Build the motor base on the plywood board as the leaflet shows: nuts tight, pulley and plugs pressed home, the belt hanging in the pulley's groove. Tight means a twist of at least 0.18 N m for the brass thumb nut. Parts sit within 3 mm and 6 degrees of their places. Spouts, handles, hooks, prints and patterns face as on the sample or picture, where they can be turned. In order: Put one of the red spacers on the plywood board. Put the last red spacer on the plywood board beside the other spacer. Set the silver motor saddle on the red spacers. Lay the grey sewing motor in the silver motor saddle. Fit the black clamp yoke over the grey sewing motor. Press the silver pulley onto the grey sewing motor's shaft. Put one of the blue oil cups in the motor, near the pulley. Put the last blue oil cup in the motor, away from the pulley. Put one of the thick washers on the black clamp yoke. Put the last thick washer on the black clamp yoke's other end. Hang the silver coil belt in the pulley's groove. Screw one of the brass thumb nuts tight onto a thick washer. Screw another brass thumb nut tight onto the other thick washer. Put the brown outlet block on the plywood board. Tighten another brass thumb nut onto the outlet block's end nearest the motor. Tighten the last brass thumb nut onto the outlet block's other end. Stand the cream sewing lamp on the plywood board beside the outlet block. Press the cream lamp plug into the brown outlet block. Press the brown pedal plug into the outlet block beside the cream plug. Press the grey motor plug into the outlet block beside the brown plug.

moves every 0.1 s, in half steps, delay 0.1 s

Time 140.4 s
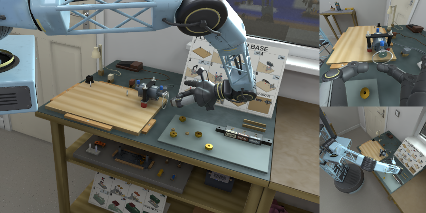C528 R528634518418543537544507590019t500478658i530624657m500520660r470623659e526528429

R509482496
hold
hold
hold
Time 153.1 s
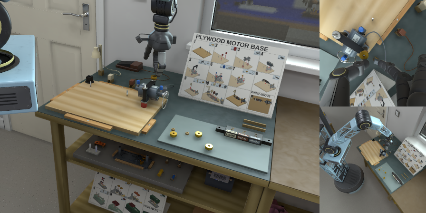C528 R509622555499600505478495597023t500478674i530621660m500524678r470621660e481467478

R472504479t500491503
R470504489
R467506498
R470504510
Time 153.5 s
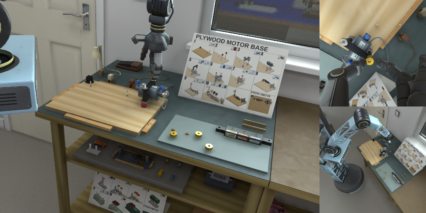C528 R504622551499600505478495597031t500470677i530621660m500524678r470621659e479464477

R475502519t500501500
R484502526t500503499
R495502530t500506498
R507502534t500508498
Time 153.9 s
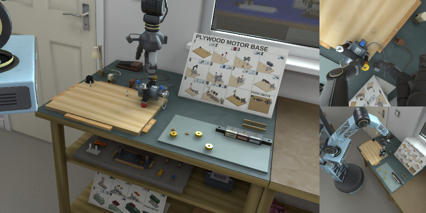C528 R499622554499600504478496597037t500464678i530621660m500524678r470621659e477465481

R518502534t500511498
R531504522t500511498
R544502512t500510498
R544502497
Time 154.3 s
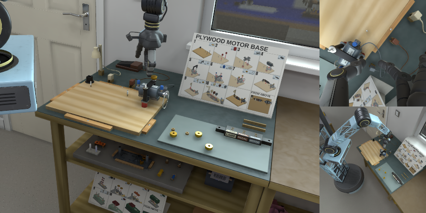C528 R500622559498600504479496598028t500473676i530621660m500524678r470621659e477467483

R531502485
R520500479t500497501
R515502472t500494502
R506502467t500491503
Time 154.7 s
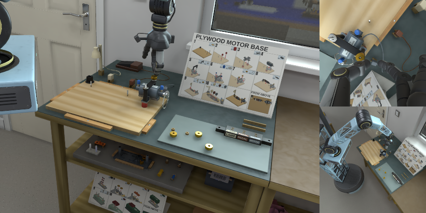C528 R507622558499600505478495597019t500482673i530621660m500524678r470621659e481468480

R494502464t500488504
R478504468t500485504
R466504475t500485504
R463504489t500489503
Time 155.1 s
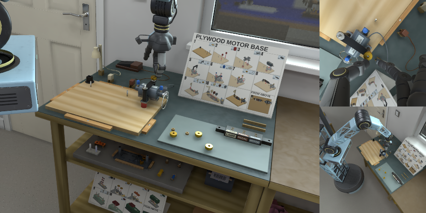C528 R508622552499600505478495597024t500477675i530621660m500524678r470621659e481466477

R468506500t500492502
R471506508
R475502512t500497501
R479490513t500501500
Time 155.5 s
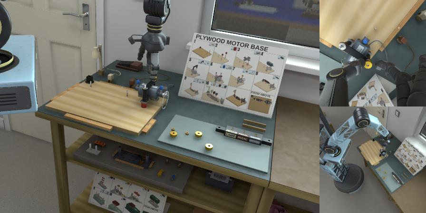C528 R500623552499600505478495597036t500465677i530621660m500524678r470621659e477464479

R492480507t500504499
R535484497t500506499i500501499r500501500
R574494490t500506499i500502498r500502499
R563502490t500505499i500502498r500502499
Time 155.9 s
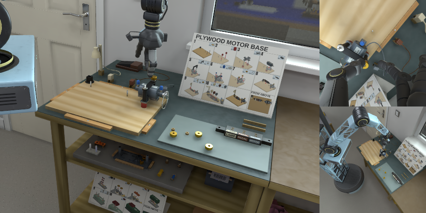C528 R501620553499600505478495597033t500468677i530622659m500524678r470622659e477463478

Ri500502498m500501500r500501499
R498498501
Ri500501499
R502500499
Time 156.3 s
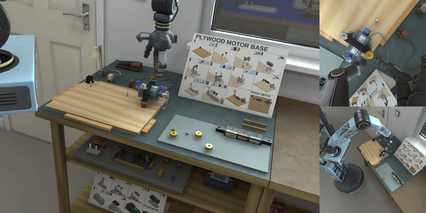C528 R509620552499600505478495597029t500472676i530624657m500525678r470624658e481465475

hold
R496506501
R491518506
R486520502
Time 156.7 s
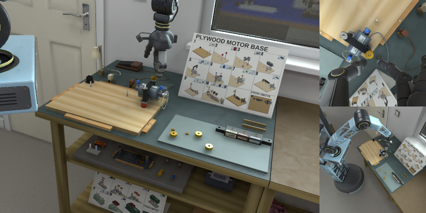C528 R509620552499600505478495597030t500472676i530624657m500525678r470624657e481466476

R477510490
R471502486
R467504494
R470504506
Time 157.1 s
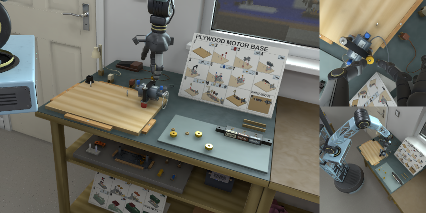C528 R505622550499600505478495597030t500472676i530624657m500525678r470624657e479465477

R473504513
R476498514t500502500
R481486512
R510482504t500503500
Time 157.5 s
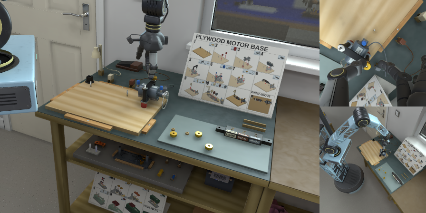C528 R500622552499600505478495597031t500471676i530624657m500525678r470624657e476464479

R560490493t500501500
R570506491
R534520499
R492518501
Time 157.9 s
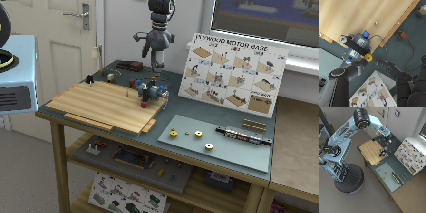C528 R508621552499600505478495597029t500473676i530624657m500525678r470624657e480465476

R473508492
R469504487
R465504495
R468504506
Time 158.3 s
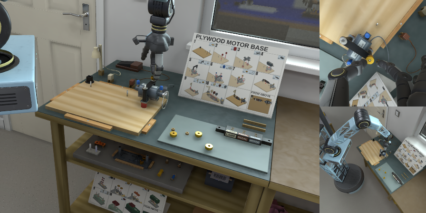C528 R505623550499600505478495597030t500472676i530624657m500525678r470624657e479465477

R471502514
R476496514
R479486513e494492496
R509482505t500504499
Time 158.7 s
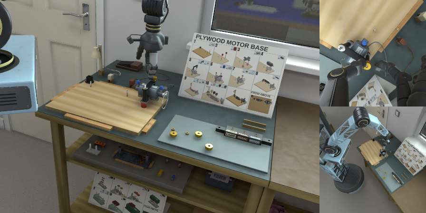C528 R499622552499600505478495597031t500471676i530624657m500525678r470624657e476463479

R560490493t500501500
R572506490
R534520499
R493518503
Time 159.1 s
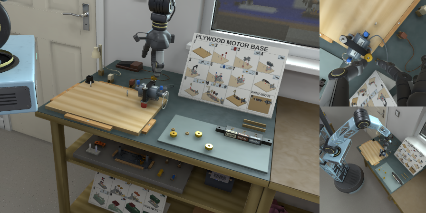C528 R508621552499600505478495597029t500473676i530624657m500525678r470624657e481466476

R472508494
R469502487
R465504493
R465504503
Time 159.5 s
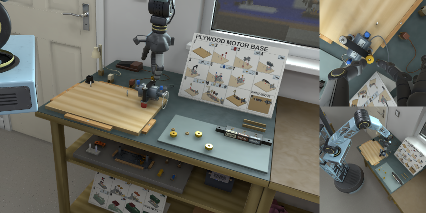C528 R506622551499600505478495597030t500472676i530624657m500525678r470624657e480465477

R468504513t500502499
R472498516t500504499
R476486514
R501484497t500506499
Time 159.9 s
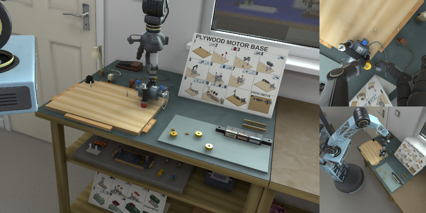C528 R500622552499600505478495597033t500469677i530624657m500525678r470624657e477464479

R537496474t500502500
R548510470
R526520483t500499500
R503520497
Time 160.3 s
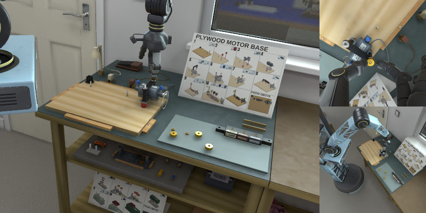C528 R504621549499600505478495597028t500474676i530624657m500525678r470624657e479464475

R498520501
R502514499
hold
hold
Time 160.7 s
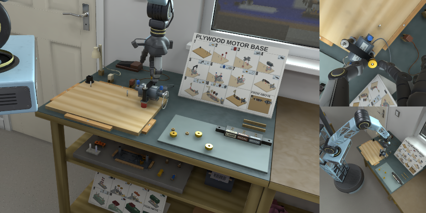C528 R505625548499600505478495597029t500474676i530624657m500525678r470624657e481466477

Rt500501501m500498500
Rt500504501m500494500
Rt500504500
Rt500505500m500494500
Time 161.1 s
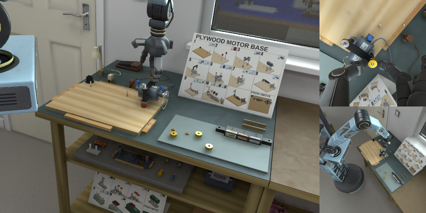C528 R505625548499600505478495597026t500474676i530624657m500523678r470624657e481466477

Rt500502499m500497499
Rt500512496i500497503m500481493r500497502
Rt500523490i500495504m500466483r500494505
Rt500530486i500492506m500456475r500492506
R500504500502504499500i500492506r500492506
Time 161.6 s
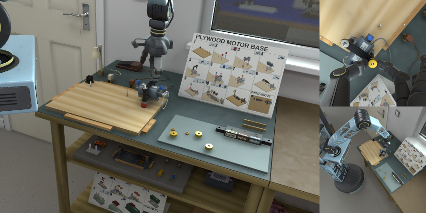C528 R505625548499600505478495597019t500477676i530622659m500520678r470621660e481466477

R498502501502530499500i500492506r500492506
R498502501500556500500i500492505r500492505
R498502501500568500500i500492505r500492505
R498502501502566499500i500492505r500492505
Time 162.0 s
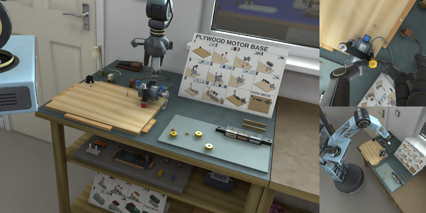C528 R505625548500600505498495600018t500478675i530612666m500520678r470611667e478465479

R498502501502544499500i500493504r500492505
Ri500493504m500456475r500492505
R499502503i500494504r500491504
hold
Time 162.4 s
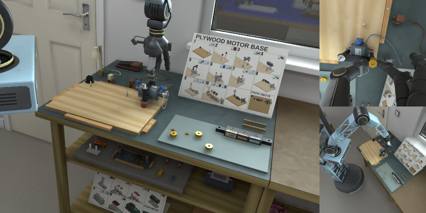C528 R505625548502600505528495596019t500478675i530603671m500520678r470602673e473463483

R499502503500504500500i500494503r500496502
R499502503501516502500
R497502503503528501500
R499502503502522499500
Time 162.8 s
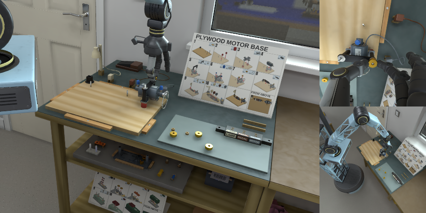C528 R505626548501600504533495594018t500478675i530597675m500520678r470595676e472464484

R499502503
hold
hold
Rt500515495m500476490
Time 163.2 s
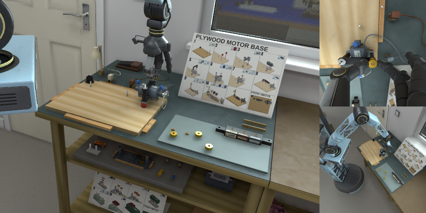C528 R505625548502600505541495591018t500478675i530596675m500520678r470595676e471463485

Rt500499500m500499500
Rm500501500
hold
R498502501t500500499
Rt500499500m500501500
Rt500497500m500503500
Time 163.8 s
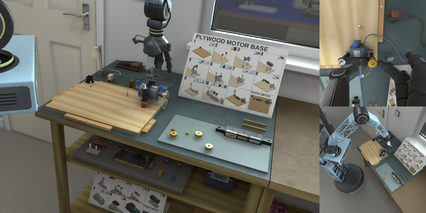C528 R505625548502600505541495591023t500476675i530596675m500522678r470595676e471463485

Rt500496500m500504499
Rm500502499
Rt500497500m500501500
Rt500497501
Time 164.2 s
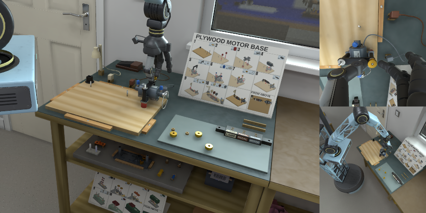C528 R505626549502600505541495591028t500473674i530596675m500525678r470595676e471463485

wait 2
R500482500t500492501i500513493m500504500r500514492
R500464496t500491501i500517491r500519489
R508460471500504500500t500496501i500521487m500504500r500523486
R518472443498508501500t500501500i500517488r500516488
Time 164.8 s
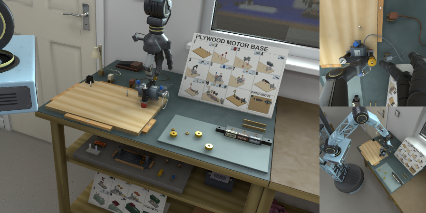C528 R505622548502600505541495591037t500467675i530606670m500528678r470606670e470461483

R526494420498512501500t500502500r500510492
R530516408499514503500i500506495r500506495
R530526404499514503500i500503497
R530528404498512501500i500502498
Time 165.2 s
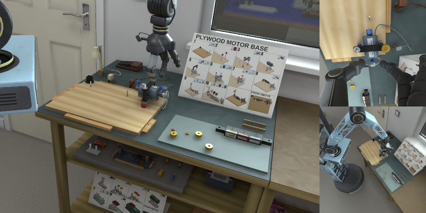C528 R510620533502600504549496587039t500467676i530622659m500530678r470623658e471456475

R528528404496512501500
R528526404496514501500
R531528401498514501500
R530526404498514501500
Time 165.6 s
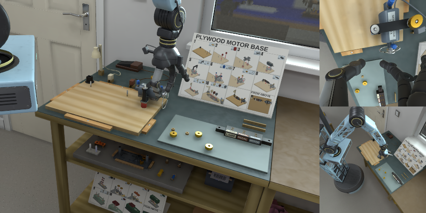C528 R516626512501600502557498582039t500468676i530624657m500530678r470625657e477457467

R529526402498514501500
R530526404496514501500
R528530409496512501500
R524532421498510501500
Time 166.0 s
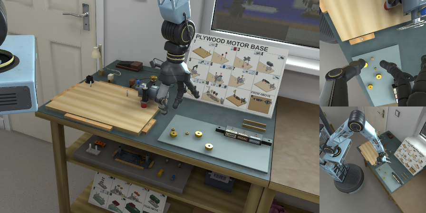C528 R522632491501600501565499576039t500468676i530624657m500530678r470625657e483458458

R516534448
R507534480500504500500
R501524497
hold
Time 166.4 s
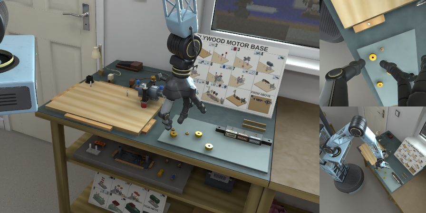C528 R526640479500600500570500572039t500468676i530624657m500530678r470624657e490464454

hold
hold
R500514500
R500526500
